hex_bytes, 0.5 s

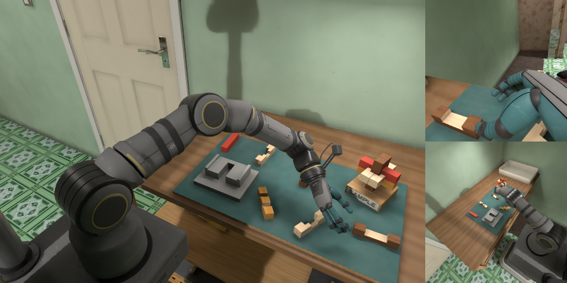R 303 579 471, 71 60 -37, -46 0 -89, 47, tips 13 9 104, 18 69 105, 3 69 105. Base. Camera 1462, -2 58 81, 100 4 0

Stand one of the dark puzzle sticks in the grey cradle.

8067D28367F080680B6AE800800800800800800800800800800800800
